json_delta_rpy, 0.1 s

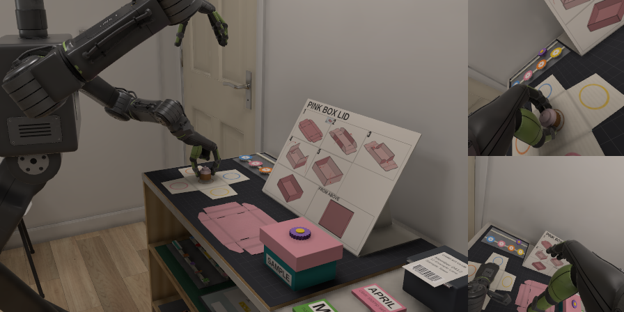R 423 63 1245, 0 0 -100, 100 0 0, 96, tips 15 -12 123, 21 106 124, 4 106 125, -13 107 122, -28 104 102. L 448 155 842, 0 0 -100, -98 -20 0, 30, tips 15 -23 124, 24 -67 125, 6 -67 124, -10 -42 58, -22 -42 52. Base. Camera 168 -1205 1362, 25 91 -32, 96 -26 0

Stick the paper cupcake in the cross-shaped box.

{"left": {"position": {"x": 1.6, "y": 0.6, "z": -2.5}, "grip": 0.15}}
